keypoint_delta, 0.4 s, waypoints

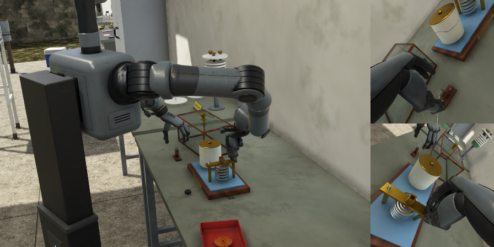R 150 708 1579, 0 100 0, -21 0 98, 17, tips 17 29 124, 25 63 125, 6 62 124, -14 43 56. L -84 745 1858, 0 100 0, -99 0 17, 64, tips 17 -6 124, 27 -87 125, 6 -87 124, -16 -87 121. Base. Camera 837, -2 34 94, 100 6 0

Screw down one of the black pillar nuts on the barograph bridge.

R498500501485500519511499490t504523493i499488497m500491496r500500500 L500500501t500500500i500500500r500499500 B500500500
